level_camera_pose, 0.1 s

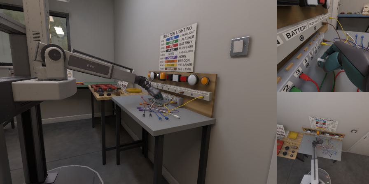R 201 249 1155, 58 77 27, 43 -1 -90, 0, tips 19 40 122, 16 62 122, 7 33 70, -8 29 64, -17 31 56. Base. Camera 1074, 0 17 99, 100 -2 0
R550562539558577527543499410000t500500500i500500500m500500500r500500500l500500500 B500500500

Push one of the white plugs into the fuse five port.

R552563539558577527543500410000t500513495i502486497r500500499l501500500
